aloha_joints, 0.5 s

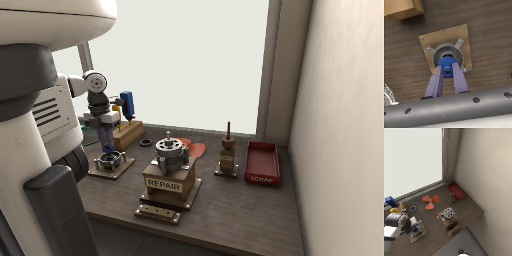R joints -90 98 80 128 77 93 140, 575 151 105, 0 -1 -100, 0 -100 1, 19. Torso joints 566. Base. Camera -5 -356 471, 87 28 -41, 29 -96 -3
[-1.563, 1.702, 1.392, 2.241, 1.350, 1.625, 2.450, 0.17, 0.566, 0.000, 0.000, 0.000]

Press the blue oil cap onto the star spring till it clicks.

[-1.564, 1.687, 1.422, 2.249, 1.380, 1.610, 2.447, 0.12, 0.566, 0.000, 0.000, 0.000]
